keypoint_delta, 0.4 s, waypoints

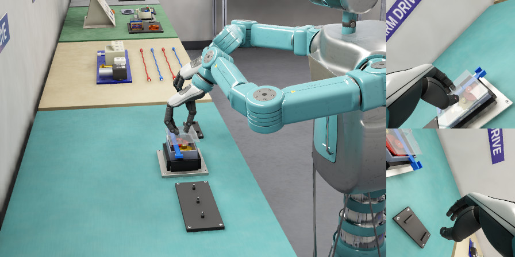R -17 596 1993, -7 89 44, -99 -2 -13, 30, tips 15 24 124, 21 70 125, 4 69 125. L -42 630 1742, 1 100 0, 99 -1 13, 12, tips 15 -34 124, 20 -61 125, 3 -61 125. Base. Camera 738, 0 34 94, 100 1 0

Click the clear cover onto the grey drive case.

R500500500504500501496500499t500499501i500500500m500501500 L499506500487500499511500502t503476490i500517494m501508497 B500500500
